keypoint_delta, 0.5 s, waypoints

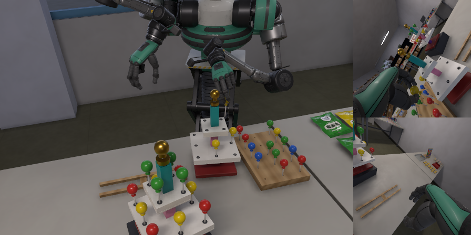R -126 431 859, 5 100 -7, -84 0 -54, 45, tips 15 17 125, 23 77 125, 7 77 125, -10 41 66, -22 39 59. L 153 534 903, 31 86 -40, 14 38 92, 18, tips 16 -30 124, 24 -63 125, 6 -63 125, -10 -40 58, -21 -41 52. Base. Camera 754, -3 56 83, 100 6 0

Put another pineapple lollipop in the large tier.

R500500500497500498504500503t500500500i500500500m500500500r500500500l500500500 L398464468487496481488508509t501486496i499506498m500508497r499499499l500499499 B500500500
